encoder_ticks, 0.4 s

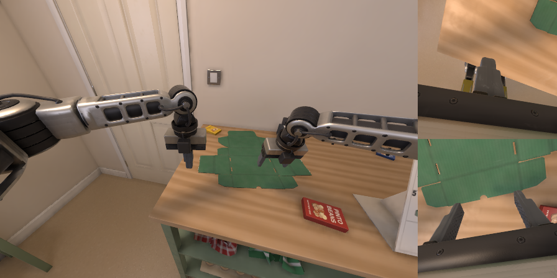R joints 96 49 -101 104 -104 73 -122, 510 -211 140, 33 0 -94, 0 -100 0, 79. L joints 95 26 -90 92 -85 91 -114, 459 79 174, -1 -1 -100, 0 -100 1, 0. Torso joints 454. Base. Head 2 33. Camera 129 3 488, 84 3 -55, 4 -100 0
3146,2603,904,3232,869,2877,662,79,3130,2345,1019,3095,1083,3088,752,0,454,0,0,2048,2073,2426

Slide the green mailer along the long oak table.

3048,2500,900,2971,822,2734,548,79,3130,2345,1019,3095,1083,3088,751,0,454,0,0,2048,2073,2426
